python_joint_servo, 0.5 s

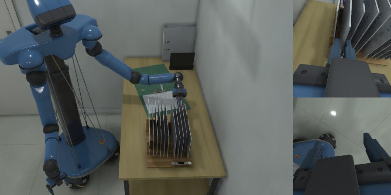R joints 31 14 90 0 -104 -31, 460 -443 713, 0 0 -100, 0 -100 0, 94. L joints 37 45 58 64 -89 -77, 701 427 945, 62 -66 -42, -73 -69 -1, 13. Torso joints 576. Base. Camera 1364 -659 2155, -50 55 -67, 74 67 1
right.servo_j([0.540, 0.248, 1.563, 0.000, -1.811, -0.540])
right.gripper.move(0.094)
left.servo_j([0.641, 0.781, 1.006, 1.120, -1.555, -1.335])
left.gripper.move(0.013)
torso.move(0.576)
base.move(0.000, 0.000, 0.000)

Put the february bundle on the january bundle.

left.servo_j([0.633, 0.783, 0.997, 1.118, -1.546, -1.340])
left.gripper.move(0.000)
